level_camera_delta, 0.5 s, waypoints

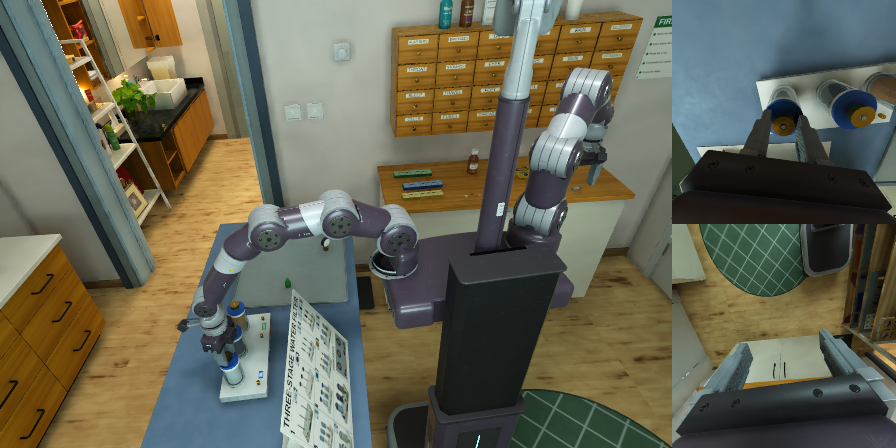R 717 685 1096, 0 100 0, -99 0 -10, 94. L -378 960 702, 0 100 0, 21 0 98, 35. Base. Camera 1111, -4 59 81, 100 6 0

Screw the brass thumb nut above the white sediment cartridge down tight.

R500500500 L500500500500499500490 B500500500
